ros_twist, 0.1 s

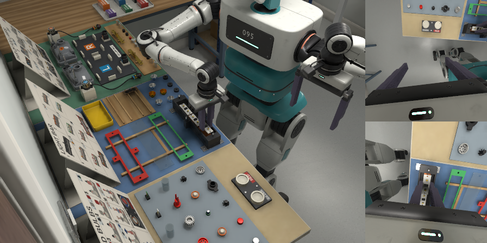R 333 -11 893, 0 0 -100, 98 -21 0, 23. L 241 339 1143, 0 0 -100, 0 -100 0, 128. Base. Camera 1039 650 1908, -46 -52 -72, -73 68 -2

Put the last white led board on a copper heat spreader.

right_twist: {linear: {x: -0.004, y: -0.004, z: -0.022}, angular: {x: 0.00, y: 0.00, z: 0.00}}
right_gripper: {position: 0.013}
left_twist: {linear: {x: 0.000, y: 0.000, z: 0.000}, angular: {x: 0.00, y: 0.00, z: 0.00}}
left_gripper: {position: 0.128}
cmd_vel: {linear: {x: 0.000, y: 0.000}, angular: {z: 0.00}}
